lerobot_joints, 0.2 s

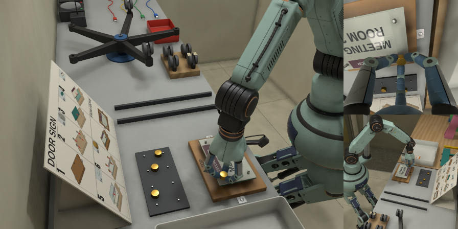R joints -52 26 101 -12 47 -16, 286 393 60, 0 0 -100, 24 97 0, 17, tips 0 -15 146, 16 8 146, -13 8 146. Torso joints 189. Base. Camera 330 965 724, 14 -76 -64, -98 -18 1
{"j1.pos": -52.3, "j2.pos": 26.5, "j3.pos": 101.1, "j4.pos": -11.7, "j5.pos": 46.6, "j6.pos": -16.1, "grip.pos": 12, "thumb_x.pos": 0.0, "thumb_y.pos": -15.5, "thumb_z.pos": 146.0, "index_x.pos": 15.7, "index_y.pos": 7.9, "index_z.pos": 145.8, "middle_x.pos": -13.5, "middle_y.pos": 8.1, "middle_z.pos": 145.5, "t1.pos": 188.8, "forward.pos": 0.0, "left.pos": 0.0, "turn_left.pos": 0.0}

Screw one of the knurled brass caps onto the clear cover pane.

{"j1.pos": -52.3, "j2.pos": 26.5, "j3.pos": 101.1, "j4.pos": -11.6, "j5.pos": 46.7, "j6.pos": 11.2, "grip.pos": 1, "thumb_x.pos": 0.0, "thumb_y.pos": -6.7, "thumb_z.pos": 141.9, "index_x.pos": 3.8, "index_y.pos": 1.8, "index_z.pos": 139.8, "middle_x.pos": -3.9, "middle_y.pos": -0.3, "middle_z.pos": 139.7, "t1.pos": 188.8, "forward.pos": -0.2, "left.pos": 0.0, "turn_left.pos": 0.0}
